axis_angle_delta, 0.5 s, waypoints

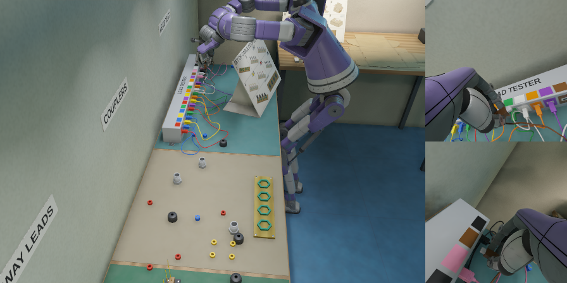R 567 -97 79, -1 -2 -100, 20 -98 2, 8, tips 15 34 124, 24 57 125, 7 58 124, -10 43 56. L 491 204 193, 1 0 -100, -89 -46 -1, 8, tips 15 -35 124, 24 -57 125, 7 -58 125, -10 -43 55. Base. Camera 3 1767 966, 22 -77 -60, -96 -27 -1

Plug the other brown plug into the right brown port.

right position: 0.4 -0.1 -2.0; rotation: 0.04 -0.79 0.61 0.2; gripper: 0.0; thumb: 0.2 1.8 -0.6; index: -0.2 -0.9 -0.4; middle: 0.0 -0.9 -0.4; ring: 0.0 0.0 0.0
left position: -0.2 -0.9 -3.4; rotation: 0.00 0.00 1.00 30.7; gripper: 0.0; thumb: 0.3 -2.0 -0.7; index: -0.2 1.1 -0.4; middle: -0.1 0.9 -0.4; ring: 0.0 0.1 0.0
base: 0.0 0.0 0.0
